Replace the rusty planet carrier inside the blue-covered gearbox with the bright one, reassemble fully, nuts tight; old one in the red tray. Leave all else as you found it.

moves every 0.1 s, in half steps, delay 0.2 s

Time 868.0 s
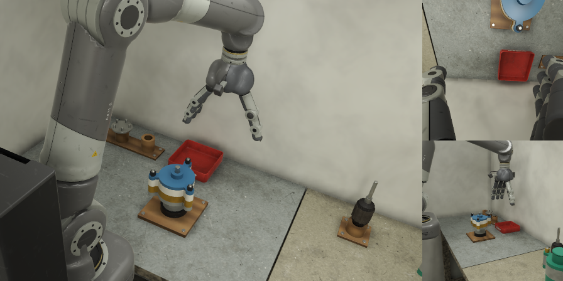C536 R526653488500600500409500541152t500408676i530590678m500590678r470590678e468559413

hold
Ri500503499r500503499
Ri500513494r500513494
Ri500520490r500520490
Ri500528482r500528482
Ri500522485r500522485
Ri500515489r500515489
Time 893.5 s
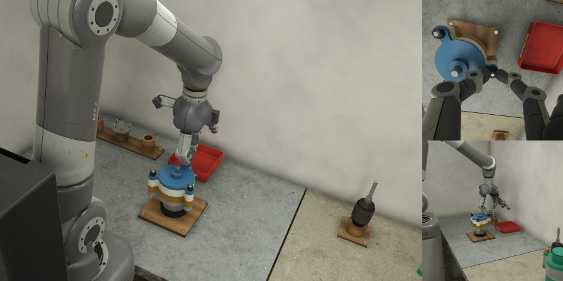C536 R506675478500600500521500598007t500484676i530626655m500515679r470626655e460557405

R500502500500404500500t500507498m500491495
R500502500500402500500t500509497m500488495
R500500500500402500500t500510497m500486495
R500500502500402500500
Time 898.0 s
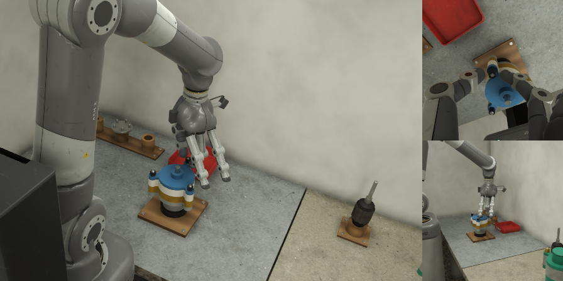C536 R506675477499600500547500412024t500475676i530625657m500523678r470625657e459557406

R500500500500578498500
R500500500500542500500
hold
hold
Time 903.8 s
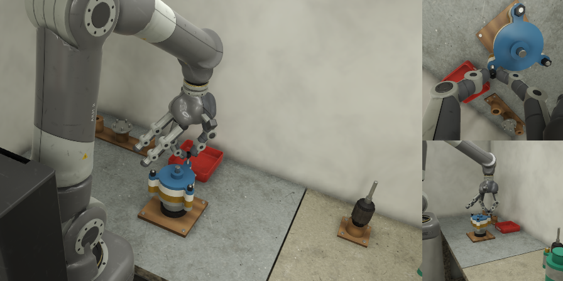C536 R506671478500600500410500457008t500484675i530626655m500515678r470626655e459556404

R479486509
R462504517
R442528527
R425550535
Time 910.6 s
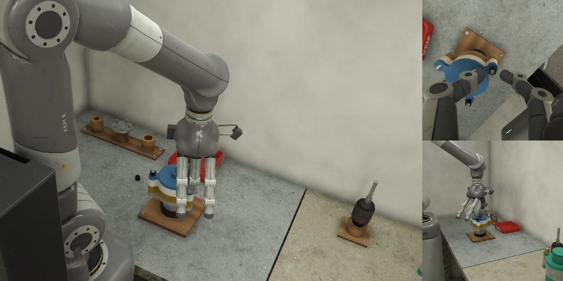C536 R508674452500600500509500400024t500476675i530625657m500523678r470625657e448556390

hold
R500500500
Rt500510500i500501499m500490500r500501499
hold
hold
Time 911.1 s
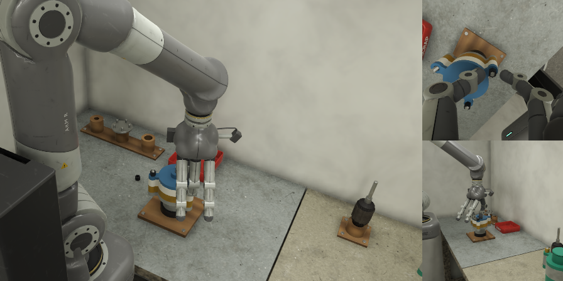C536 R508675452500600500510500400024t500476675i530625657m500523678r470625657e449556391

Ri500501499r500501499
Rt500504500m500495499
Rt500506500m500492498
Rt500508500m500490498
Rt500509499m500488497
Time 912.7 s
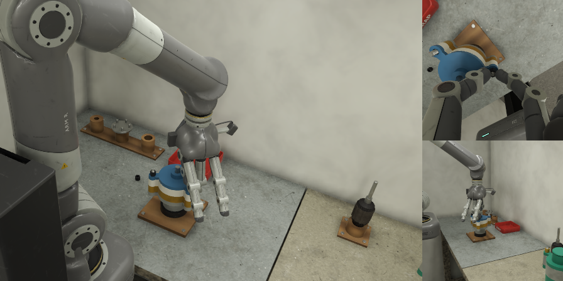C536 R508675452500600500547500412008t500484677i530626655m500515679r470626655e449556391

R500502500500406500500t500504497m500489496
R500500500500406500500t500506497m500487496
R500500500500404500500
R500500500500404500500
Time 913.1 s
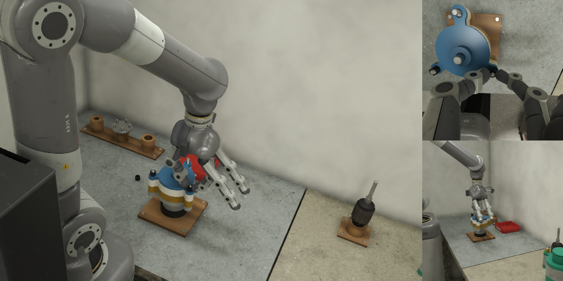C536 R508675452500600500594500467007t500484675i530626655m500515678r470626655e450556390

R500500500500406500500
R500502500500406500500
R498502500500406500500
R498502500500406500500t500503501m500498500
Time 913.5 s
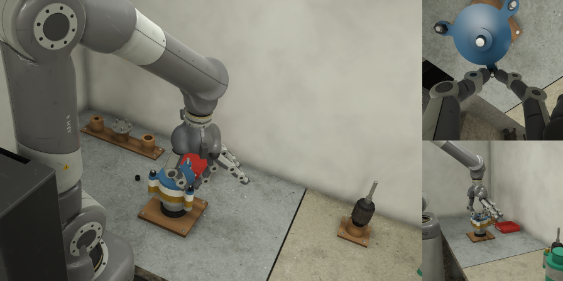C536 R509675452500600500592500538007t500484675i530626655m500514678r470626655e450556390

R500502500500404500500t500504502m500497500
R500502500500404500500t500506502m500495499
R500502500500406500500t500507501m500493498
R500504500500406500500t500509499m500490497
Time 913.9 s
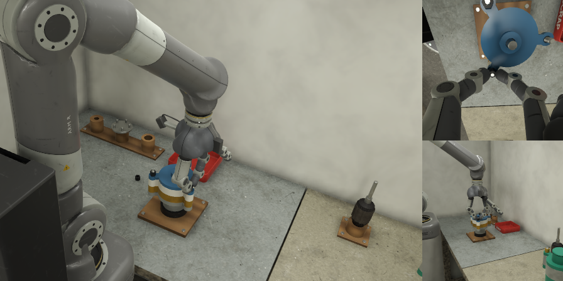C536 R508675452500600500543500590008t500484677i530626655m500515679r470626655e451556389

R500504502500406500500t500509496m500488495
R500504502500406500500
R500504502500406500500
R498504502500404500500t500501497m500497499
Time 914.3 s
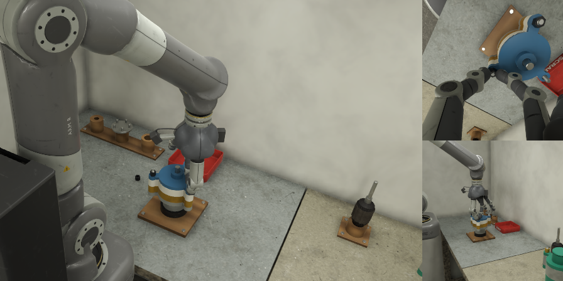C536 R508675452500600500464500593007t500485678i530626655m500515679r470626655e451556388

R498504502500404500500t500502495m500495498
R500504500498406500500t500503494m500493497
R500502500498406500500t500506494m500492497
R500500500500412500500t500508495m500490496
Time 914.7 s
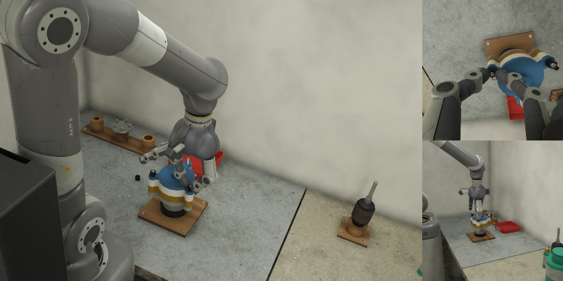C536 R508675452500600500415500553008t500483676i530626655m500514679r470626655e452556388

R500500500500424500500t500509498m500489496
R500502500500446500500
R500502500500476500500
Rt500498505m500498500
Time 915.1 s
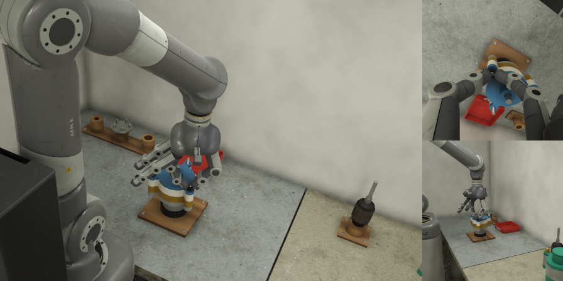C536 R508675452500600500400500493004t500486673i530626655m500514678r470626655e452556388

R500504500500500502500t500497506m500496499
Rt500498507m500495499
Rt500498505m500492497
Rt500501501m500496499
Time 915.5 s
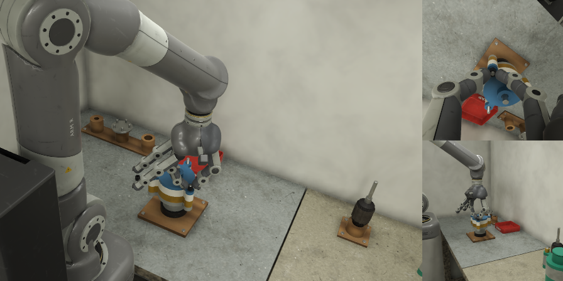C536 R508674452500600500401500486008t500483678i530626655m500515679r470626655e452556387

Rt500502496m500501500
R502502500500520500500t500501496m500503501
R500502500500558500500t500499496m500504500
R500500500500586500500t500497498m500504500
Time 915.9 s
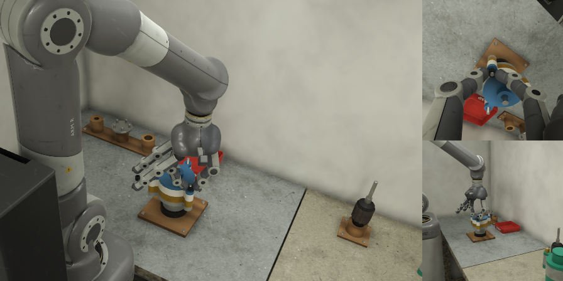C536 R508675452499600500401499489010t500481680i530626655m500515679r470626655e453556388

R500500500500596500500t500493499m500507500
R500500500500596500500t500492498i500499501m500506499r500499501
R500500500498596500500t500495499m500504499
R500500500498596500500t500498499
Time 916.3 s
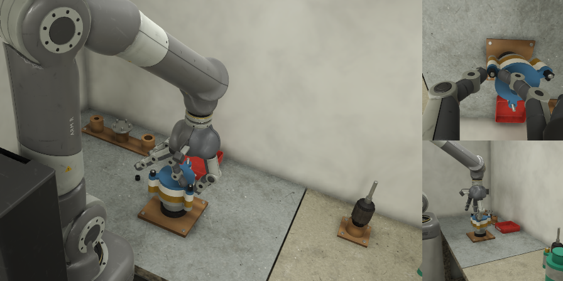C536 R508675452500600500419499558022t500476677i530626655m500522679r470626655e452556388

R500500500500596500500i500499501r500499501
R500498498500596500500t500501500
R500498498500596500500m500499500
R500500500500596498500
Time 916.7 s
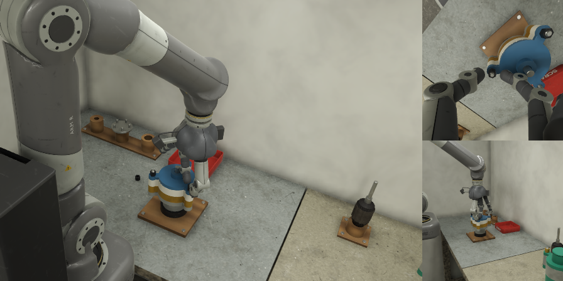C536 R508675452500600500470500596025t500474676i530625656m500523678r470625656e452556389

R500500500500596500500
R500500500500596500500
R500500500500598500500
R500500500500598500500
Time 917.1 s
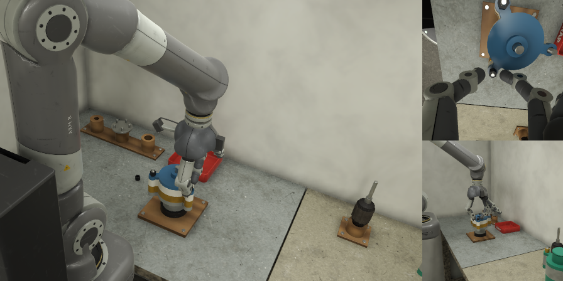C536 R508675452500600500543500590024t500475676i530625657m500522678r470625657e451556389

R500500500500596500500
R500500500500596500500
R498500500500596500500
R500500500500596500500
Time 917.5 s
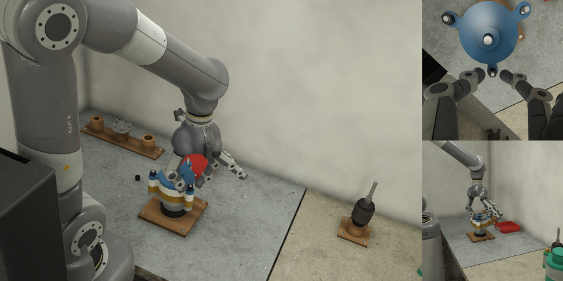C536 R509675452500600500593500537024t500475676i530625657m500522678r470625657e451556390

R500500500500596500500
R500500500500596500500
R500500500500596500500
R500500500500596500500
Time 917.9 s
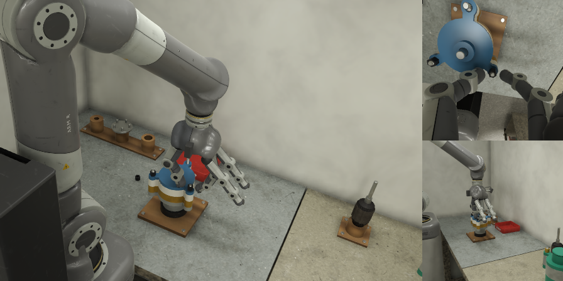C536 R508675452499600500593501464024t500475676i530625657m500522678r470625657e450556390

R500500500498596500500
R500500500498596500500
R500500500500596500500
R500500500500596498500
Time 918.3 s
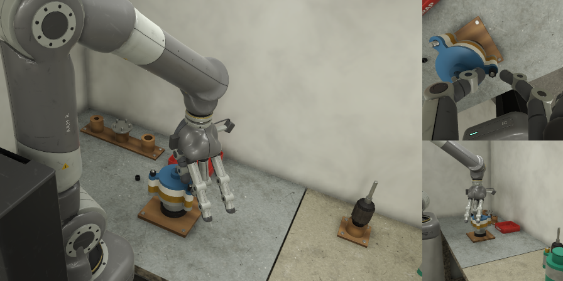C536 R508675452500600500536500407024t500475676i530625657m500522678r470625657e450556391

R500500500500598498500
R500500502500594500500
R500500500500564500500
R500500500500524500500
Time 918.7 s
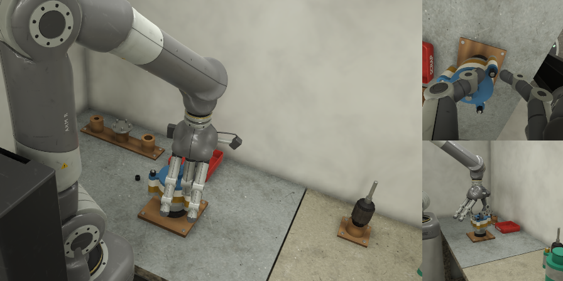C536 R508675452500600500472500404024t500475676i530625657m500522678r470625657e449556391

hold
R500500500
Rt500506500i500501499m500494500r500501499
Rt500510500m500490500
hold
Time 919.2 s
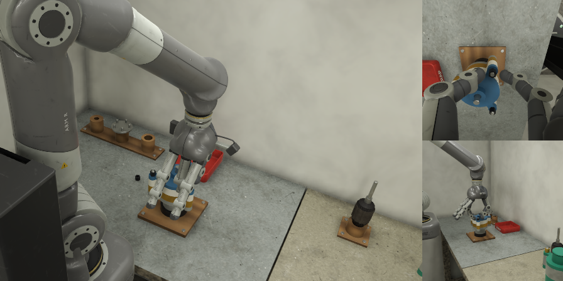C536 R508675452500600500454500411024t500475676i530625657m500522678r470625657e449556391

Ri500501499r500501499
Rt500505500m500495500
Rt500507499m500493499
Rt500509498m500491498
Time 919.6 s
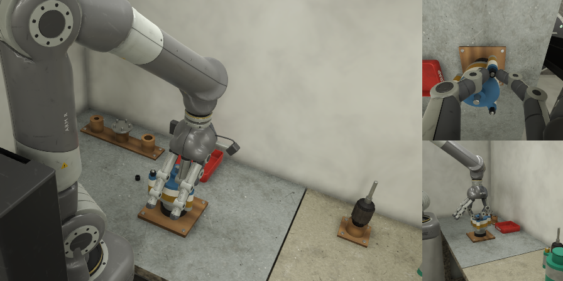C536 R508675452500600500454500411009t500483677i530626655m500515679r470626655e449556391

Rt500511497m500489496
Rt500512495m500487494
Rt500513494m500486493
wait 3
R498500498500482500500
R498500498500460500500
R500500498500436500500
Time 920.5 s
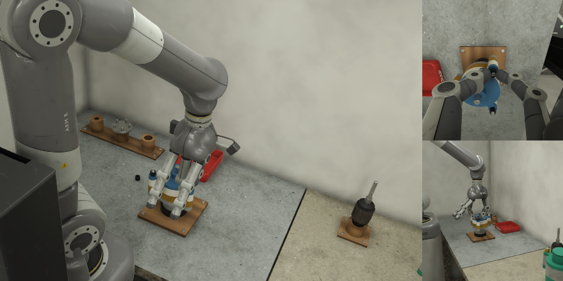C536 R508675452500600500456500410007t500485676i530626655m500515679r470626655e449556391

R500500498500416502500
R500500498500406500500
R500500498500402500500
R500500498500400500500
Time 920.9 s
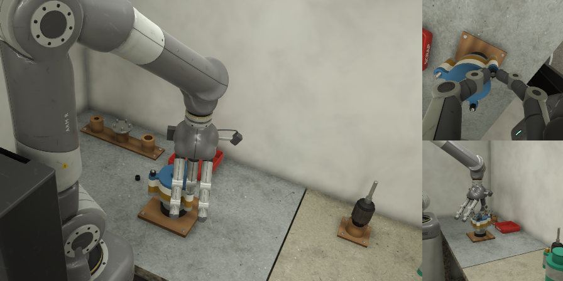C536 R508675452500600500507500400007t500485676i530626655m500515679r470626655e449556391

R500500498500400500500
R500500498500400500500
R502500498500402500500
R502500498500402500500
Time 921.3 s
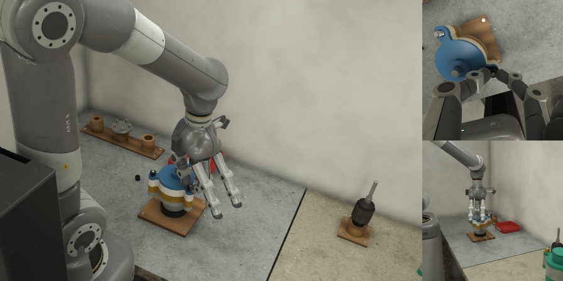C536 R508675452500600500574500433007t500485676i530626655m500515679r470626655e450556390

R502500500500400498500
R502500500500402498500
R502500500500402500500
R502500500500402500500
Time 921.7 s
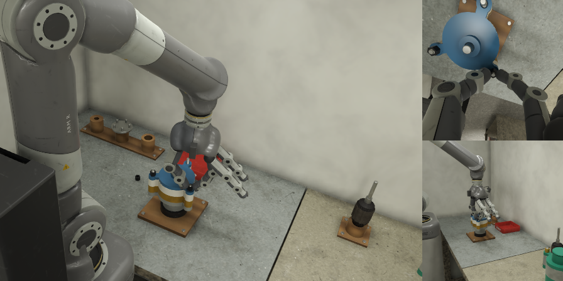C536 R508675452500600500600500502007t500485676i530626655m500516679r470626655e450556390

R502500500500402500500
R502500502500402500500
R502502502500402500500
R502500502500402500500
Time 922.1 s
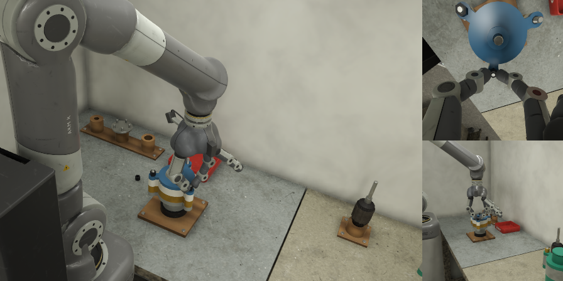C536 R508675452500600500572500570007t500485676i530626655m500516679r470626655e451556389

R500500502500402500500
R500502502500402500500e498500504
R500500502500402500500
R500500502500402500500
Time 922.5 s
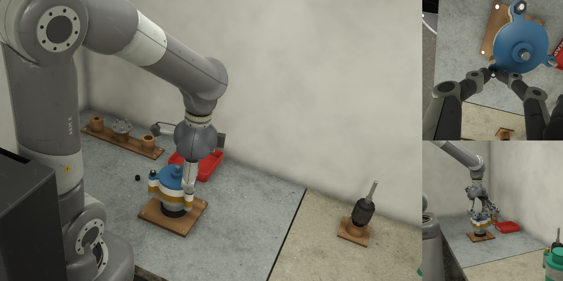C536 R508675451500600500504500600007t500485676i530626655m500515679r470626655e451556389

R500502502500402502500
R498502502500402502500
R498502502500402500500
R498500502500402500500
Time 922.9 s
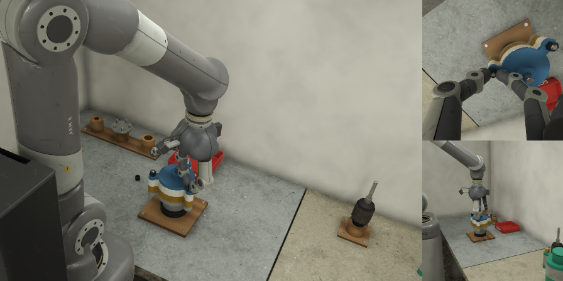C536 R509675452500600500428500569007t500485676i530626655m500515679r470626655e452556389

R498502502500404500500
R498502500500416500500
R496500499500434500500
R496502499500460500500
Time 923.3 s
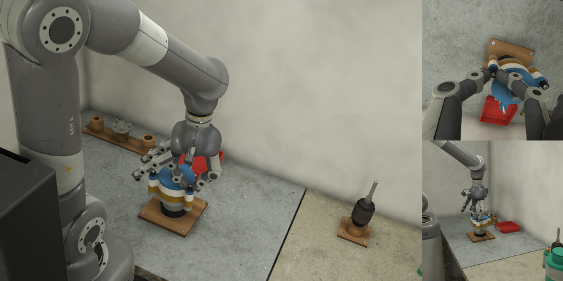C536 R509675452500600500401500512007t500485676i530626655m500516679r470626655e452556388

R498502500500486502500
hold
hold
Rt500500499m500497500
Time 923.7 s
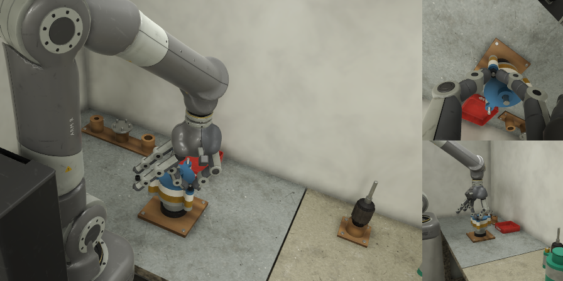C536 R509675452500600500401500487007t500485676i530626655m500516679r470626655e452556388

R496502499500508500500t500500499m500499500
R496502499500542500500t500499500m500501500
R498502500500580500500m500502500
R500502500500596500500t500499500m500503500
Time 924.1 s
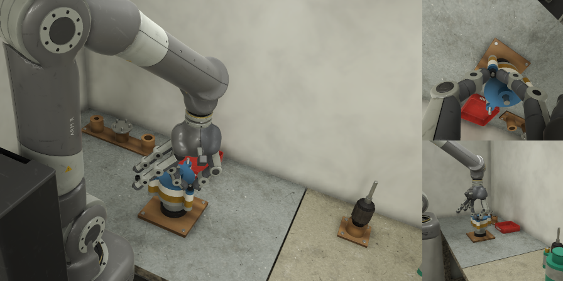C536 R508675452500600500400500493009t500483676i530626655m500516679r470626655e452556388

R500500500500598500500t500497500m500504500
R498500500500598500500t500492499i500499501m500507499r500499501
R498500500500598500500t500492499m500504499
R500500498500598500500
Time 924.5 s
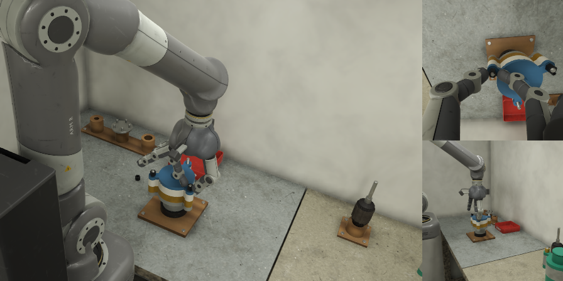C536 R508675452500600500420500560015t500480677i530626655m500519679r470626655e452556389

R500500498500598500500t500498500i500499501r500499501
R500500500500596500500
R500500502500596500500t500501500
R500500500500596500500
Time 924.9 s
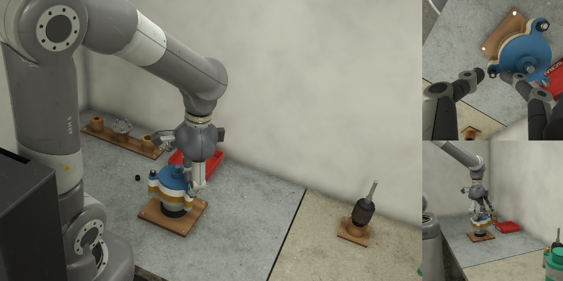C536 R508675452500600500483500599025t500474676i530625656m500523678r470625656e451556389

R500500500500596500500
R500498500500596500500
R500500500500596500500
R500500500500596500500
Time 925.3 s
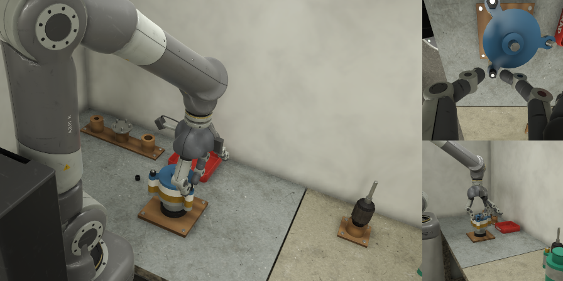C536 R508675452500600500554500584024t500475676i530625657m500523678r470625657e451556390

R500500500500596500500
R500500500500596500500
R500500500500596500500
R500500500500596498500
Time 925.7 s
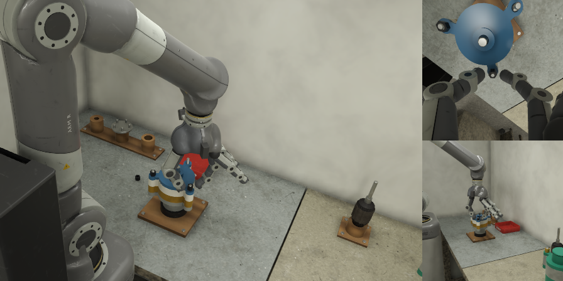C536 R508675452500600500597501525024t500475676i530625657m500523678r470625657e450556390

R500500500500596498500
R500500500500598500500
R500500500500598500500
R500500500500596500500
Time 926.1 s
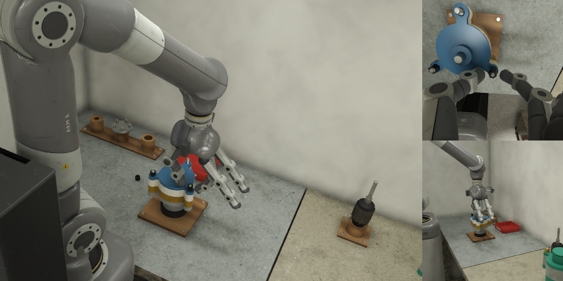C536 R508675452500600500588500453024t500475676i530625657m500523678r470625657e450556390

R500500500500596500500
R500500500500596500500
R500500500500596500500
R500500500500596500500
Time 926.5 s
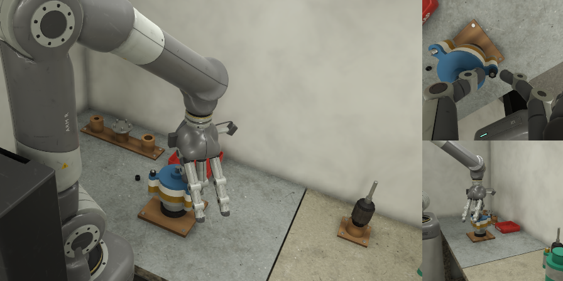C536 R508675452500600500533500405024t500475676i530625657m500523678r470625657e449556391

R500500500500592500500
R500500500500562500500
R500500500500524500500
hold
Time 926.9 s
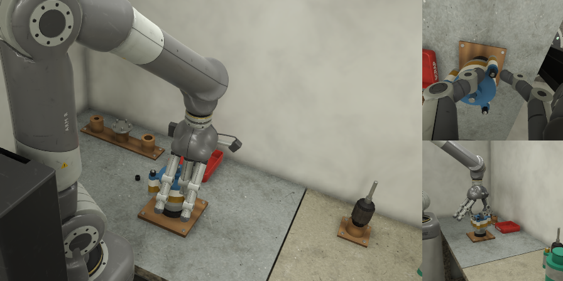C536 R508675452500600500464500407024t500475676i530625657m500523678r470625657e449556391

R500500500
Rt500504500i500501499m500494500r500501499
Rt500510500m500490500
Rt500510500
Ri500501499r500501499
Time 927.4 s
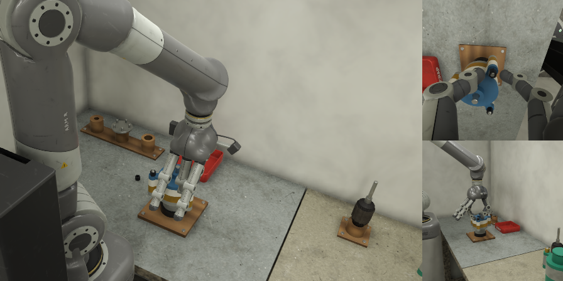C536 R508675452500600500460500408023t500475676i530625657m500522678r470625657e449556391

Rt500505500m500495499
Rt500507499m500492498
Rt500510498m500489497
Rt500512497m500487496
